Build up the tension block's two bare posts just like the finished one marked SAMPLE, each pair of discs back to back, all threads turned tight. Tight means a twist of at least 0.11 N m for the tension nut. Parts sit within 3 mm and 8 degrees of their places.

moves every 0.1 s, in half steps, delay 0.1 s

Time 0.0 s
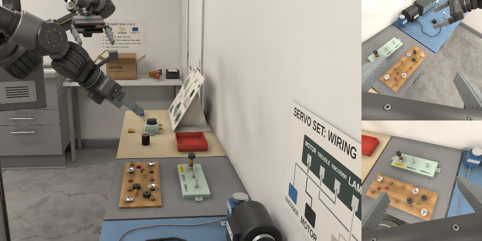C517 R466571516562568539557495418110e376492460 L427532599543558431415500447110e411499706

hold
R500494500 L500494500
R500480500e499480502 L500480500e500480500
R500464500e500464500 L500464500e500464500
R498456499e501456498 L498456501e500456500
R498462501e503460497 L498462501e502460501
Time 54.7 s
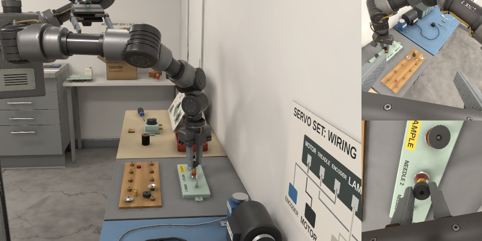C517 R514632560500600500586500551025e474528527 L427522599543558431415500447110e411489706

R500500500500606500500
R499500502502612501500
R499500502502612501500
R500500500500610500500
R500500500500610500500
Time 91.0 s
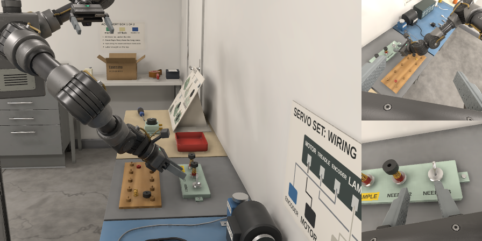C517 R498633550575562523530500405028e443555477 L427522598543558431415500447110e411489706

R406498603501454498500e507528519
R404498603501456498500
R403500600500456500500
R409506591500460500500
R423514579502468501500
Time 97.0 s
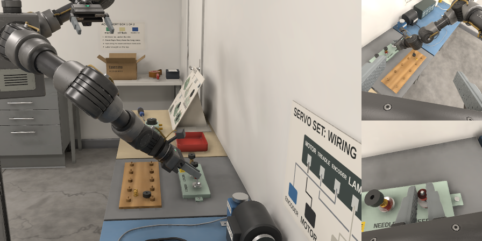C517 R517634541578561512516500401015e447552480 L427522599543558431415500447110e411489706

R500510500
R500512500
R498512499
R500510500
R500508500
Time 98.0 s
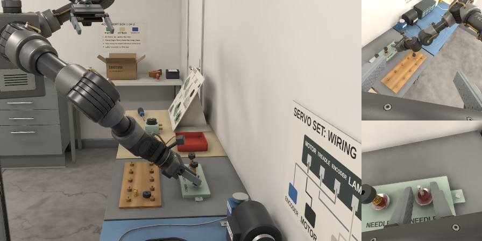C517 R517638541578561512516500401029e448554481 L427522599543558431415500447110e411489706

hold
R488490497
R472480495
R447472490500498500500
R423470485500494500500
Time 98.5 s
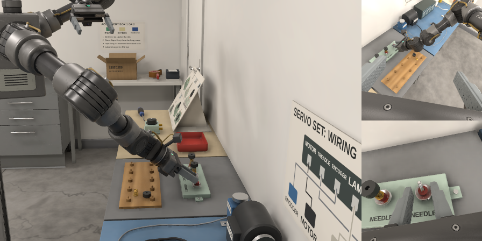C517 R511635540578561513517500401029e445552478 L427522599543558431415500447110e411489706

R402480480500488500500
R386492476499484502500
R379500474501482502500e446490454
R381504474502480501500e452496464
R391512475500482500500
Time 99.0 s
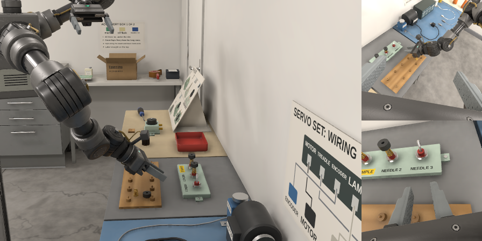C517 R482632534574562524530501405029e432549466 L427522598543558431415500447110e411489706

R406520479500486500500
R440526486500492500500
R469526494
R488518499
hold
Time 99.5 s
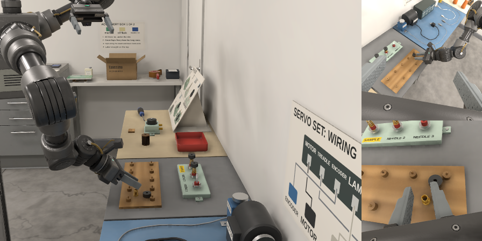C517 R468638531573563529536500407029e427554464 L427522599543558431415500447110e411489706

R500502500
hold
R500502500
R500510500
R500522500501498498500
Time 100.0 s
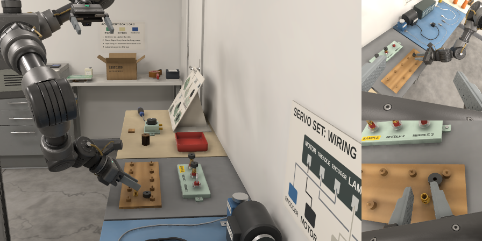C517 R468639531573563529536500407029e428554465 L427522599543558431415500447110e411489706

R500526500
R500524500e498518506
R500516500e495514503
hold
hold
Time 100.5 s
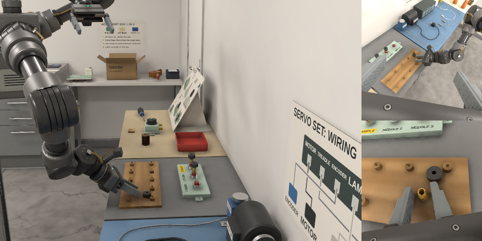C517 R468644531573562529537500407029e428558466 L427522599543558431415500447110e411489706

R500498500498500499482
hold
hold
hold
hold
hold
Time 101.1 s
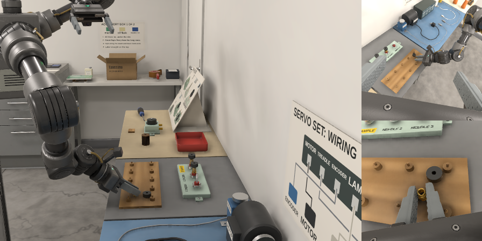C517 R468644531573562529537499407015e428558466 L427522599543558431415500447110e411489706

R500500500500500500495
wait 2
R500488500
R500472500
R508452502500502500500
R521436506502504501500
R553432512501508502500
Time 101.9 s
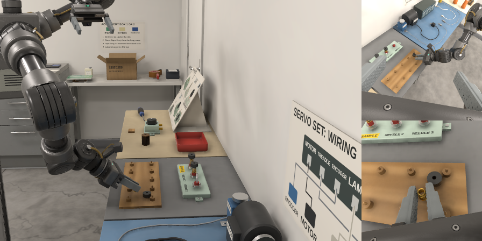C517 R469636531573562528536499407015e426552463 L427522599543558431415500447110e411489706

R586438519499512502500
R610458523500516500500
R620478524500516500500
R624490525499516502500e561494541
R618496524499516502500e566498549
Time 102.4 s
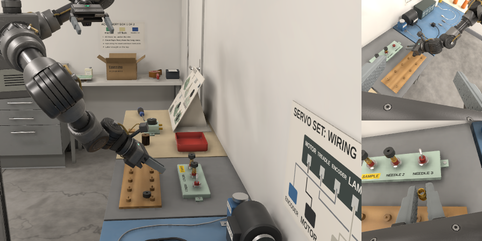C517 R495625536576562519524500403015e435546467 L427522599543558431415500447110e411489706

R602502521499514502500e559504549
R580508517499510502500e546510544
R553512512e531508531
R525516507
R507510504
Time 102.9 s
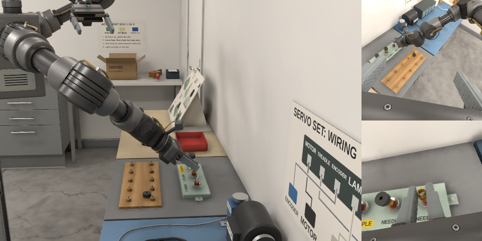C517 R517627541577563512516500401015e446548477 L427522599543558431415500447110e411489705

hold
R500500500
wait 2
R500502500
R499504502
R499508502
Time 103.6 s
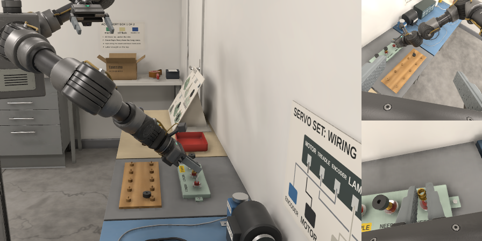C517 R517628541577563512516500401015e446549478 L427522599543558431415500447110e411489706

R499510502
R498510499
R498510499
R500510500
R499510502
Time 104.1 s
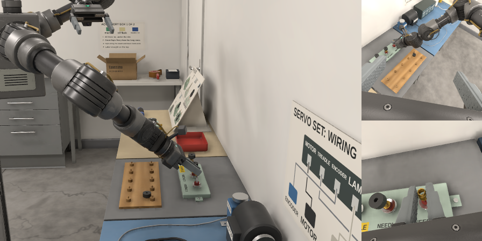C517 R517631541577563512516500401015e447550479 L427522599543558431415500447110e411489706

R500510500
R500510500
R500510500
R500510500
R500510500
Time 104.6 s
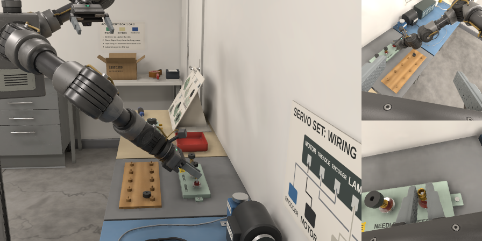C517 R517634541577563512516500401015e447552480 L427522599543558431415500447110e411489706

R499510502
R499510502
R500510500500500500514
hold
hold
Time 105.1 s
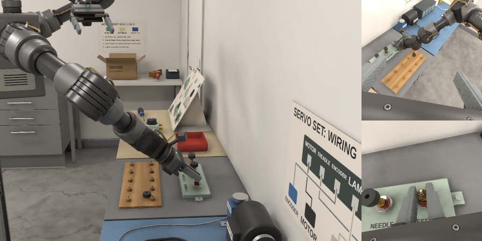C517 R517636541577563512516500401015e447553480 L427522599543558431415500447110e411489706

hold
hold
hold
R488492499
R472482495498498499500
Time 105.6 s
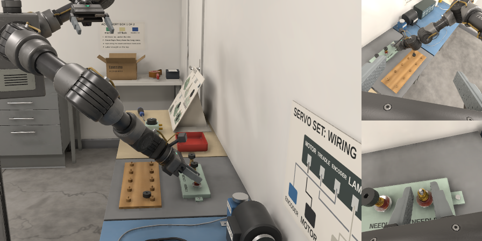C517 R516636541577563512516500401029e447553480 L427522599543558431415500447110e411489706

R455476490486488507500
R443476487469474514500
R442486486453456522500
R443498482442442530507
R444506479441432534500e516458509
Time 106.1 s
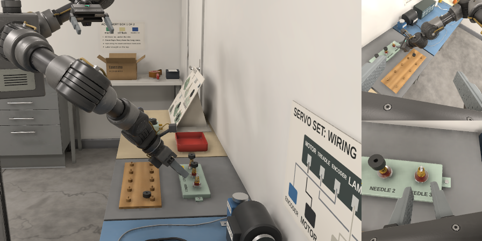C517 R502632538563577511546475415029e444544475 L427522599543558431415500447110e411489706

R442508478443426536500
R440508476448424538500
R438508475454420539500
R440510476462418540500
R442512478468416541500
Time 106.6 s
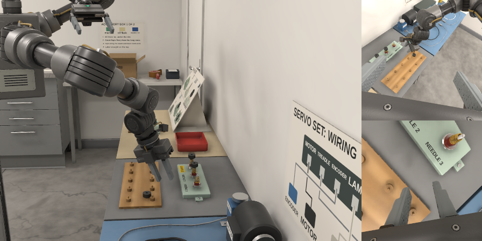C517 R487634532527596505595474481036e449537477 L427522599543558431415500447110e411489706

R446514479477422539500
R451516481484432535500e521488522
R464520486492454523500e513496514
R475520491497476512500
R485516494
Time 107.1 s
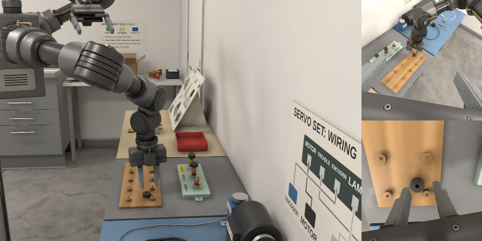C517 R476639528501600500595499532036e452536481 L427522599543558431415500447110e411489706

hold
hold
hold
R500510500499500502500
R500520500
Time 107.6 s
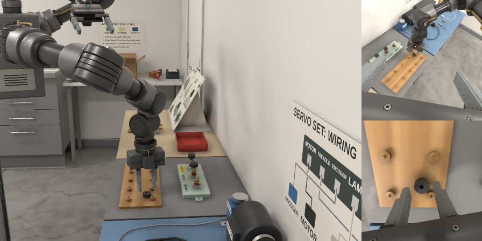C517 R475640527500600500594500533036e452537482 L427522599543558431415500447110e411489706

R500526500
R501524498
R500514500
R500504500
hold
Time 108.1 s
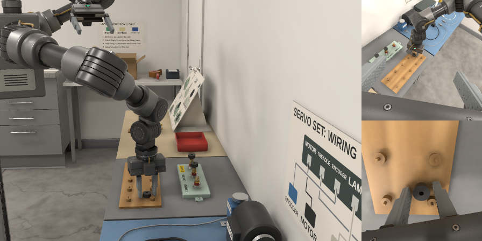C517 R475645527500600500594500533036e453539483 L427522599543558431415500447110e411489706

R500500500500500500485
hold
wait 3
R498498499500500500495
hold
R500500500
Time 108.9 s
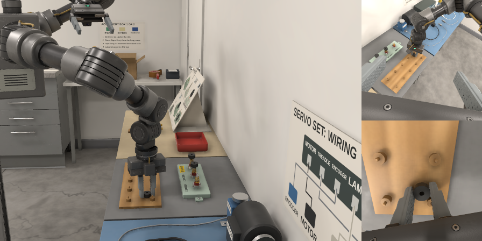C517 R475645527500600500594500533025e453539483 L427522599543558431415500447110e411489706

hold
R500498500
R500488500
R500476500
R504458501
R511442505
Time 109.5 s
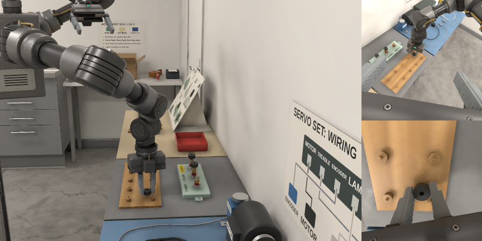C517 R476640527500600500594500533025e452537482 L427522599543558431415500447110e411489706

R532430513
R557428519
R584442527498502499500
R601462531e549476563
R607482535e552486576
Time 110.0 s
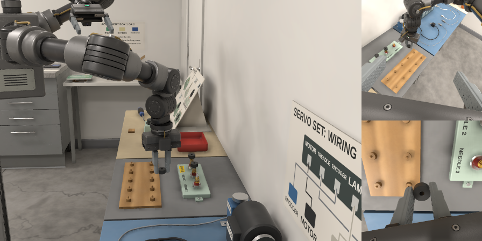C517 R492625532500600500595500532025e459530489 L427522599543558431415500447110e411489706

R607492535e548496581
R590500528e538504574
R569502521e531502562
R546506512
R529506508
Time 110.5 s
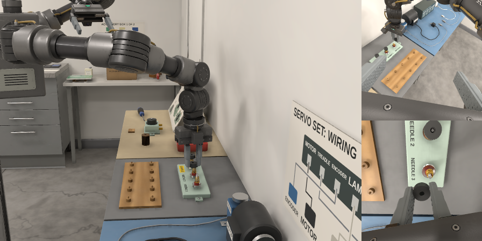C517 R514624539500600500595500532025e468529508 L427522599543558431415500447110e411489705

R514504504
hold
R500500500500502500500
hold
hold
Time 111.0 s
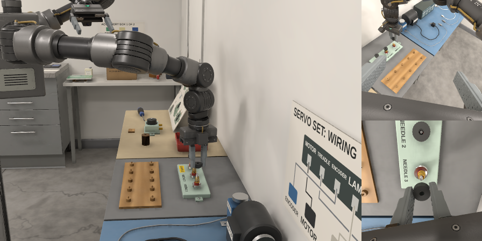C517 R516625540500600500595500531025e469530509 L427522599543558431415500447110e411489706

hold
R499504502
R499508504
R497510505
R497510505
R498508506
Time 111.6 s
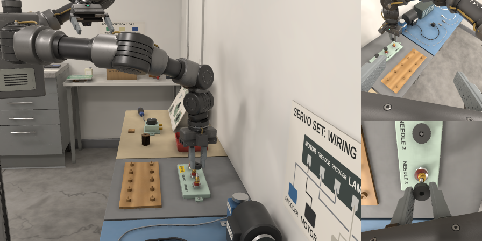C517 R515627541500600500595500531025e469531510 L427522599543558431415500447110e411489706

R499508504
R499510502
R500510500
R500510500
R500510500
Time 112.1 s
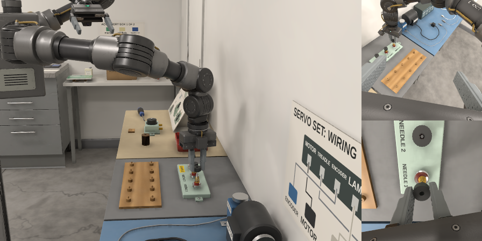C517 R515629541500600500595500531025e470533511 L427522599543558431415500447110e411489706

R500510500
R498510499
R498510499
R500510500
hold
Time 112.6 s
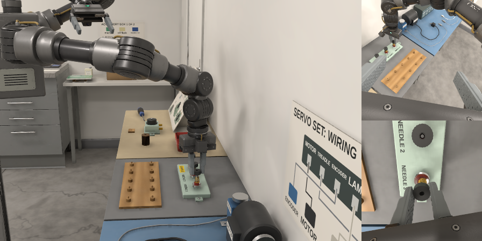C517 R515632541500600500595500531025e470535512 L427522599543558431415500447110e411489706

hold
R499500502500544500500
R499500502500590500500
R499500502502610499500
R499500502502612499500
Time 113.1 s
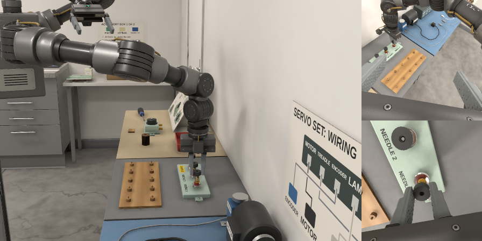C517 R515632541500600500598500480025e469537511 L427522598543558431415500447110e411489706

R498500501500612500500
R498500501500612500500
R498500501500610500500e497506497
R498500501500612500500
R498500501500610500500e501498502
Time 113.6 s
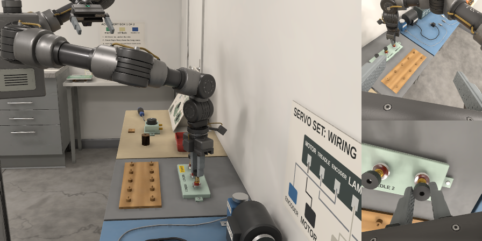C517 R515632541500600500535500406025e469541510 L427522599543558431415500447110e411489706

R498500501502612501500
R497500503502612501500e502498501
R497500503500612500500
R497500503500612500500e503498503
R497500503502610501500
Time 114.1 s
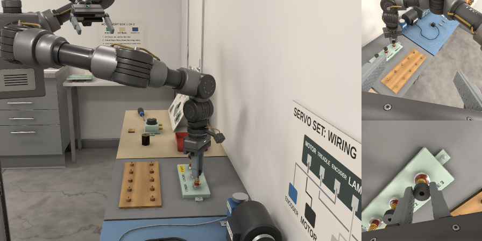C517 R515632541500600500438500422025e469540510 L427522598543558431415500447110e411489706

R497500503502610501500e502498501
R497500503502612501500
R497500503500612500500e501498502
R499500504500610500500
R499500504502610501500e500496500
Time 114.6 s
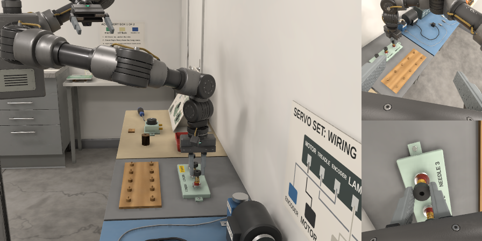C517 R515632541500600499401500512025e469541510 L427522598543558431415500447110e411489706

R499500504502612501500
R499498504500612500500e501496502
R499498504500610500500
R499498504501610498500e499498498
R499498504501612498500e499498498
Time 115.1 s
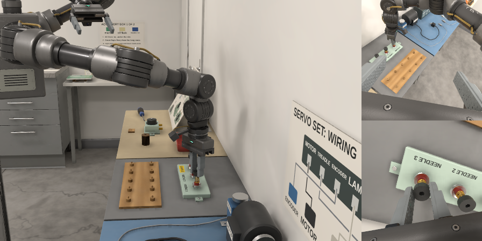C517 R515632541500600500458500591025e469541510 L427522598543558431415500447110e411489706

R499498502502612501500e500496500
R499498502502604501500
R499498502500574500500
R499498502500540500510
R499498502500516500509
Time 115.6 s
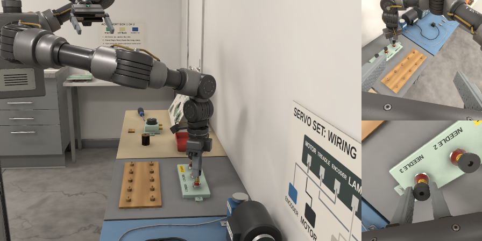C517 R515632541500600500533500594025e468542510 L427522598543558431415500447110e411489706

hold
hold
R500500500500500500500
hold
hold
hold
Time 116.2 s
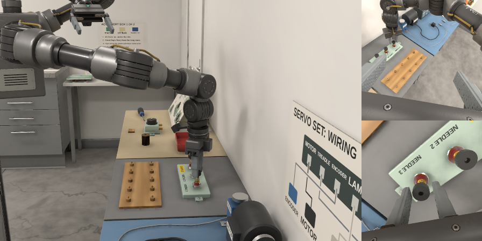C517 R515632541500600500535500594034e469542510 L427522599543558431415500447110e411489706

hold
hold
hold
R498500499
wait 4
R501500498500492500500
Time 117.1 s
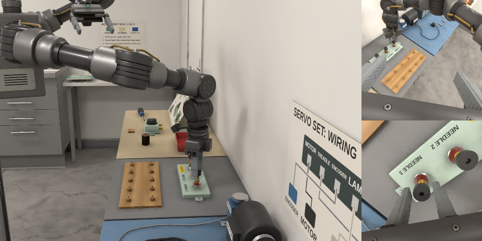C517 R515632541500600500535500594034e468542510 L427522599543558431415500447110e411489706

R501500498500454500500
R500500500500412500500e502484501
R499498502500392500500
R500498500500388500500
R500498500500388500500e501480502
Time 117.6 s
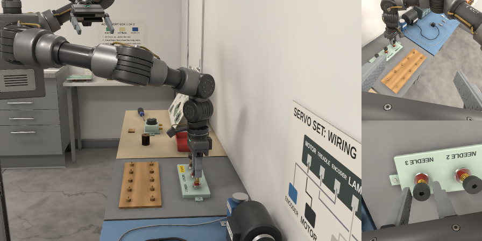C517 R515632541500600500463500593034e469539510 L427522599543558431415500447110e411489706

R500500500500386500500
R500500500500388500500
R500500500500386500500e504476507
R500500500500386500500
R500498500500386500500
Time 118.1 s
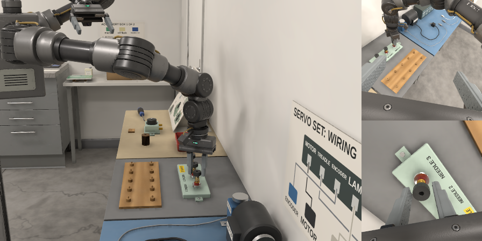C517 R515632541500600500401500514034e470533512 L427522599543558431415500447110e411489706

R500498500500388500500
R500500500500388500500
R500500500500388500500e503492505
R498500499500388500500e501502498
R498500499501388498500
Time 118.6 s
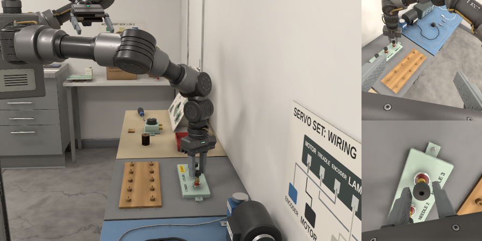C517 R515632541499600500437500422034e471530513 L427522599543558431415500447110e411489706

R500500500501388498500e501500496
R500498500500388500500e501506498
R500498500500386500500
R500500500498388499500e499500502
R499500502498388499500e502506501
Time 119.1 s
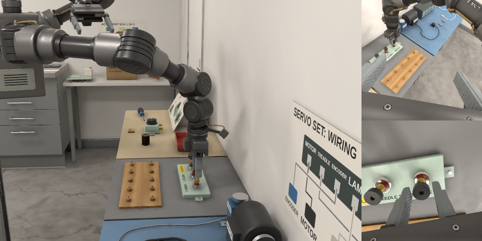C517 R515632541500600500535500407034e470530513 L427522599543558431415500447110e411489706

R500500500500386500500
R500500500500386500500e502498501
R498498499500386500500e501498498
R498500499500388500500e499500498
R500500500500386500500e501504498
